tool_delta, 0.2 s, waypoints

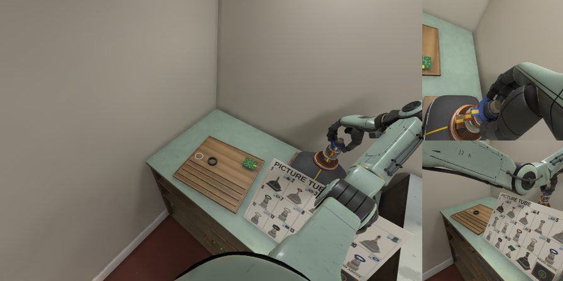R 515 554 513, -1 100 0, -27 0 96, 44, tips 19 25 148, 31 89 149, 8 88 149, -14 52 67. Base. Camera 819, 0 72 69, 100 0 0

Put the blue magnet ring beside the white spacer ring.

R500500512500500500486t501510498i498495499m500494499r500499500 B500500500
